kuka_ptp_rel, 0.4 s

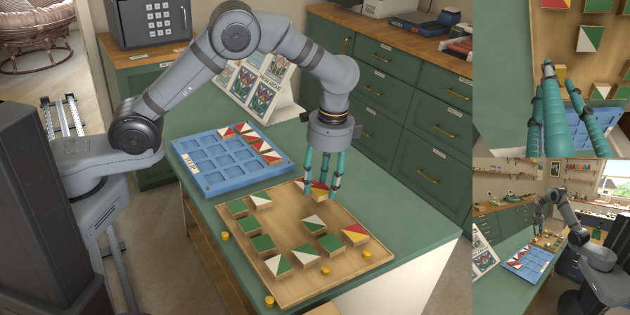R joints 52 13 39 85 -18 66 6, 342 -504 56, 0 0 -100, -100 -4 0, 54. Torso joints 733. Base. Camera -411 -568 671, 76 29 -58, 36 -93 0

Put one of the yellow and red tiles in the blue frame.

PTP_REL {A1 -6.07, A2 0.55, A3 -7.18, A4 9.96, A5 1.09, A6 -3.36, A7 6.58}
GRIP(44.9)
